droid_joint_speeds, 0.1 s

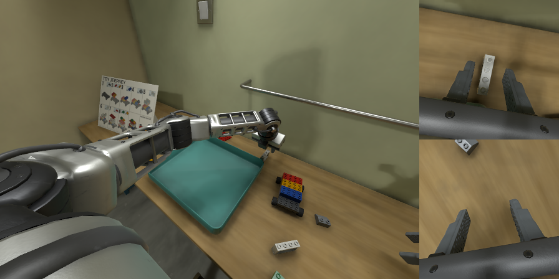R joints 48 60 -48 101 -95 80 -38, 458 -262 855, 13 35 -93, 94 -34 1, 55. L joints 70 20 -75 65 -128 66 39, 646 116 825, 48 -6 -87, -12 -99 0, 39. Torso joints 359. Base. Head 35 38. Camera 111 49 1245, 64 45 -62, 57 -82 0

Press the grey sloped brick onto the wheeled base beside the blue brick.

[0.12, -0.24, -0.08, -0.25, 0.09, 0.19, -0.76, 0.50, 0.00, 0.00, 0.00, 0.00, 0.00, 0.00, 0.00, 0.64, 0.000, 0.000, 0.000, 0.00, 0.00, 0.00]
